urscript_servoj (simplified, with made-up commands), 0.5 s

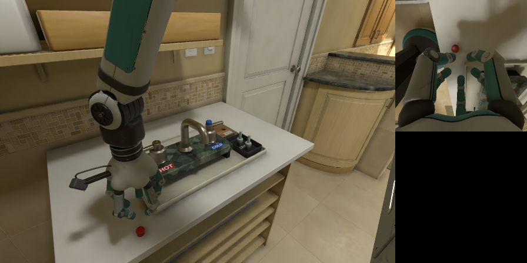R joints -25 49 103 0 27 90, 527 220 84, 0 0 -100, 43 -90 0, 45, tips 0 -31 146, 30 -10 146, 18 24 147, -18 24 146, -29 -10 147. Torso joints 861. Base. Camera 205 346 469, 61 -61 -51, -71 -71 0
servoj([-0.4390, 0.8631, 1.8002, -0.0046, 0.4768, 1.5713])
rq_move(183)
set_thumb([0.000, -0.031, 0.146])
set_index([0.030, -0.010, 0.146])
set_middle([0.018, 0.024, 0.147])
set_ring([-0.018, 0.024, 0.146])
set_little([-0.029, -0.010, 0.147])
set_torso([0.861])
set_base([0.000, 0.000, 0.0000])

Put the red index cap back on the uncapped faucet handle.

servoj([-0.4778, 0.9775, 1.7629, 0.0148, 0.3960, 1.6001])
set_thumb([0.000, -0.031, 0.147])
set_base([0.000, 0.000, 0.0001])
